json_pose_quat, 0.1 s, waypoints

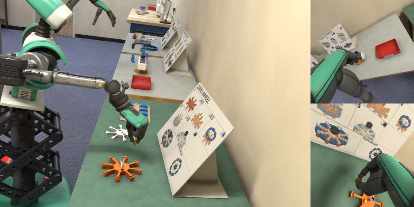R 384 -593 87, 0 1 -100, 85 -53 0, 1, tips 15 34 124, 16 55 126, 7 45 63, -10 43 56, -22 41 51. L 420 328 348, 0 0 -100, -100 0 0, 96, tips 15 12 123, 21 -106 124, 4 -106 125, -13 -107 122, -28 -104 102. Base. Camera 43 -1565 663, 35 86 -38, 94 -33 13
{"right": {"position": [0.384, -0.593, 0.087], "rotation": [0.003, -0.875, -0.484, -0.002], "gripper": 0.001, "thumb": [0.015, 0.034, 0.124], "index": [0.016, 0.055, 0.126], "middle": [0.007, 0.045, 0.063], "ring": [-0.010, 0.043, 0.056], "little": [-0.022, 0.041, 0.051]}, "left": {"position": [0.420, 0.328, 0.348], "rotation": [0.001, 0.707, -0.707, 0.000], "gripper": 0.096, "thumb": [0.015, 0.012, 0.123], "index": [0.021, -0.106, 0.124], "middle": [0.004, -0.106, 0.125], "ring": [-0.013, -0.107, 0.122], "little": [-0.028, -0.104, 0.102]}, "base": [0.000, 0.000, 0.000]}

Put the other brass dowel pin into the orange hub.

{"right": {"position": [0.343, -0.647, 0.086], "rotation": [0.003, -0.870, -0.493, -0.001], "gripper": 0.000, "thumb": [0.017, 0.048, 0.120], "index": [0.019, 0.041, 0.121], "little": [-0.021, 0.040, 0.052]}, "left": {"position": [0.420, 0.329, 0.348]}, "base": [0.000, 0.001, 0.000]}
